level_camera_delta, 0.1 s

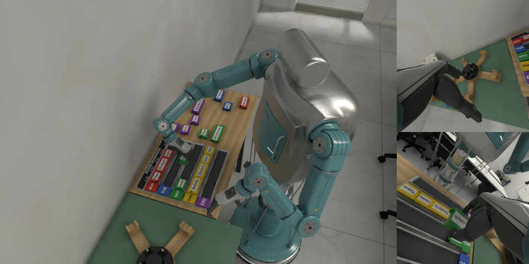R -89 1303 992, 0 100 0, 88 0 -47, 29, tips 15 17 124, 16 76 125, 7 45 63. L 80 1127 615, 0 100 0, 96 0 29, 96, tips 15 12 123, 21 -106 124, 4 -106 125. Base. Camera 1450, -1 75 66, 100 2 0

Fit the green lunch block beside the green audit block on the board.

R502497488500484500484t501516498i501484497m500500500 L500500500500500500500 B500500500
